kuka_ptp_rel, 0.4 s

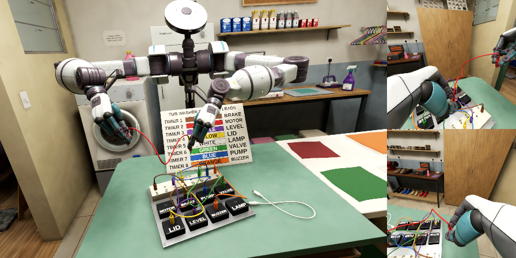R joints 111 67 -93 103 81 -45 55, 769 -295 278, 4 46 -89, 100 -9 -1, 0, tips 23 44 154, 26 71 155, 8 56 78. L joints 102 38 -94 113 38 -50 100, 718 -71 206, 9 -51 -86, -99 4 -12, 0, tips 23 -44 153, 26 -70 155, 9 -56 78. Torso joints 512. Base. Camera 1442 -127 536, -93 8 -35, 11 99 -7

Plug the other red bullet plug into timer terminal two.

R: PTP_REL {A1 -6.39, A2 3.63, A3 1.68, A4 -9.45, A5 19.49, A6 5.16, A7 -26.10}
R: SET_thumb({thumb_x 0.7, thumb_y 0.9, thumb_z -0.9})
L: PTP_REL {A1 -0.09, A2 -9.86, A3 -2.39, A4 -9.13, A5 9.39, A6 6.06, A7 -8.59}
